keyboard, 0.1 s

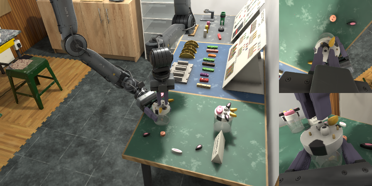R 27 764 825, 62 24 -75, -77 0 -64, 71. L 34 684 815, 0 100 -1, -100 0 -2, 17. Base. Camera 806, -6 61 79, 100 9 0

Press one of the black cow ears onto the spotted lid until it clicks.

R> x5 L> d7 r1 w17 q10
